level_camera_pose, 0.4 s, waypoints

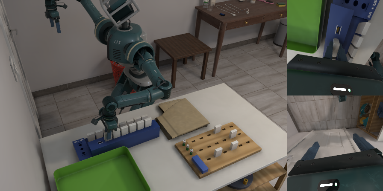R -575 725 1668, 0 100 0, 56 0 -83, 110. L -184 1025 986, -12 99 -6, -45 0 89, 15. Base. Camera 1141, 0 61 79, 100 0 0
R356681667500600500556500417110 L454756497488599494455500589015 B500500500

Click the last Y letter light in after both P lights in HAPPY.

R356681666500600500556500417110 L454756497489599494455500589025
